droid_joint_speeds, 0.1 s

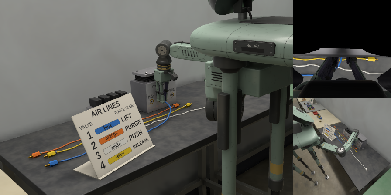R joints 70 102 -81 98 100 -92 28, 733 -166 68, 12 0 -99, 3 -100 0, 18. Torso joints 618. Base. Camera -536 954 593, 75 -60 -29, -64 -77 -7

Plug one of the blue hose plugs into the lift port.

[-0.12, -0.02, -0.04, -0.18, -0.04, -0.01, -0.07, 1.00, 0.000, 0.000, 0.000, 0.00]
